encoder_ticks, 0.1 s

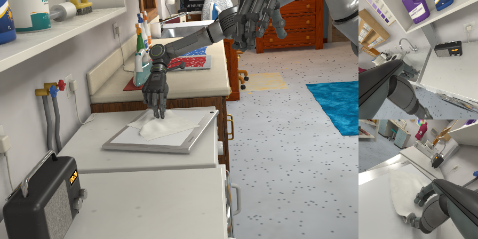R joints 6 62 37 114 -73 -99, 428 -787 43, 9 7 -99, 78 61 11, 36, tips 18 28 147, 28 82 149, 7 81 149, -12 48 76, -26 46 71. L joints 64 -17 90 -19 -115 17, 707 -48 422, 0 0 -100, -100 0 0, 114, tips 18 13 147, 25 -124 148, 5 -124 149, -15 -125 145, -33 -123 122. Torso joints 888. Camera 1425 541 563, -60 -73 -32, -75 65 -8
2115,2754,2472,3340,1219,924,36,18,28,147,28,82,149,7,81,149,-12,48,76,-26,46,71,2777,1858,3073,1834,739,2242,114,18,13,147,25,-124,148,5,-124,149,-15,-125,145,-33,-123,122,888

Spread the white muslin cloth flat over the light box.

2109,2754,2441,3376,1225,909,39,18,27,148,28,80,149,7,79,149,-12,48,78,-25,46,71,2778,1857,3072,1834,739,2243,114,18,13,147,25,-124,148,5,-124,149,-15,-125,145,-33,-123,122,888
